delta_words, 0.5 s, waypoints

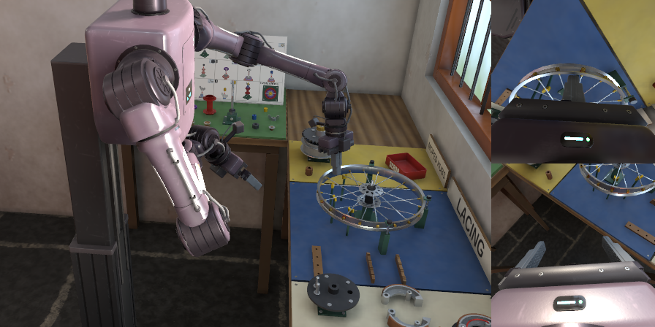R 22 781 1284, 51 75 41, 62 0 -78, 110. L 317 847 1444, 12 98 -14, 78 0 63, 0. Base. Camera 952, 2 50 87, 100 -4 0

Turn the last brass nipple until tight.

R right 0 L right 11 away 9 cw 6 open 1 B500500500
